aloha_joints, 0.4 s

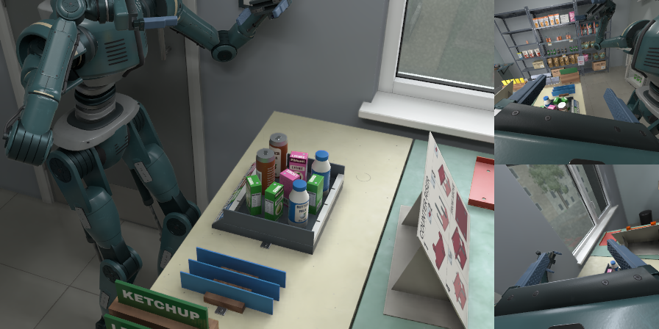R joints 72 57 -13 141 -99 67 57, 349 -129 604, 70 71 -7, 66 -69 -29, 110. L joints 26 36 20 107 -56 96 -61, 388 249 434, 7 -100 -7, -93 -4 -36, 110. Torso joints 485. Base. Camera 1141 -1242 1152, -38 71 -59, 89 46 -1
[0.458, 0.622, 0.342, 1.860, -0.973, 1.679, -1.058, 1.00, 1.249, 0.990, -0.222, 2.467, -1.736, 1.165, 0.994, 1.00, 0.485, 0.000, 0.000, 0.000]

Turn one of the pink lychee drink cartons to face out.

[0.457, 0.623, 0.345, 1.862, -0.970, 1.680, -1.057, 1.00, 1.254, 0.988, -0.223, 2.468, -1.735, 1.167, 0.996, 1.00, 0.485, 0.095, -0.033, 0.068]
